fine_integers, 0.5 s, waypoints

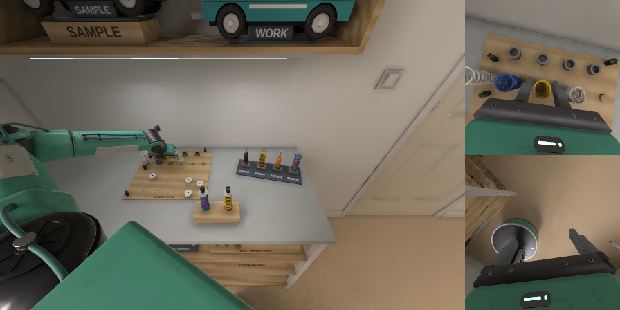R 413 -428 145, 0 0 -100, 0 -100 0, 110. L 534 669 56, 42 27 -87, 53 -85 0, 42. Base. Head 31 41. Camera 126 44 660, 64 38 -66, 51 -86 0
41323,-42754,14540,-31410,-14,29,11000,53447,66883,5568,-27920,-7982,-7408,4214,0,0,0,5354,7224

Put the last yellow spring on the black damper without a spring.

41302,-42756,14545,-31407,-14,16,11000,53409,66935,5473,-27985,-8036,-7440,486,3,-11,-3,5324,7227
